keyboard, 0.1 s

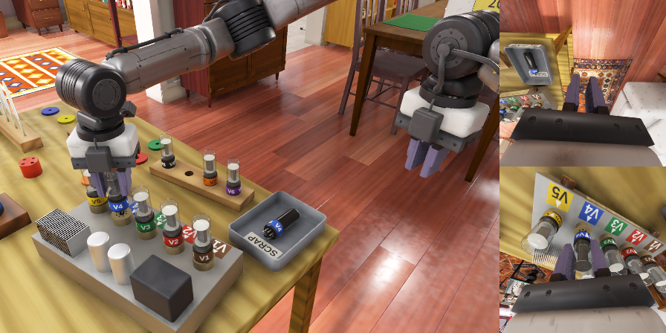R -224 383 496, 0 100 0, 100 0 8, 27. L 263 297 449, 0 100 0, 62 0 -79, 14. Base. Camera 519, 1 57 82, 100 -2 0

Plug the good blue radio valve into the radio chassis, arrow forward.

R> f3 x10
